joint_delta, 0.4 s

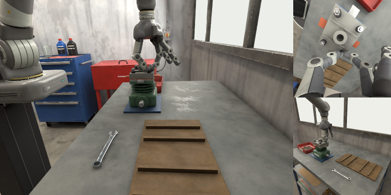R joints 28 23 35 99 -35 74 -35, 593 -1 189, 0 0 -100, 90 43 0, 6, tips 0 -16 175, 30 118 163, 0 14 177, -30 118 163. Torso joints 742. Camera 608 -696 308, -4 94 -35, 100 3 -5

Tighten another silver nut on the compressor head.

R454489440499530496783494t500522490i500487509m500466481r500487509
